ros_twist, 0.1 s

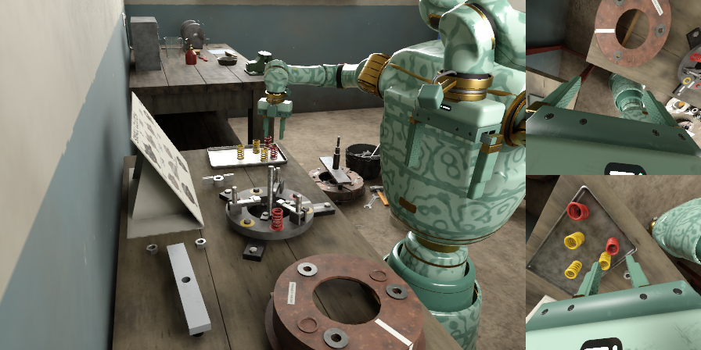R 285 -515 100, 1 -1 -100, -73 68 -1, 44. L 415 267 323, 0 0 -100, 0 -100 0, 110. Base. Camera 907 631 582, -41 -80 -44, -90 45 2

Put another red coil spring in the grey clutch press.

right_twist: {linear: {x: -0.018, y: -0.022, z: -0.010}, angular: {x: 0.02, y: -0.01, z: -0.37}}
right_gripper: {position: 0.044}
left_twist: {linear: {x: 0.000, y: 0.000, z: 0.000}, angular: {x: 0.00, y: 0.00, z: 0.00}}
left_gripper: {position: 0.110}
cmd_vel: {linear: {x: 0.000, y: 0.000}, angular: {z: 0.00}}
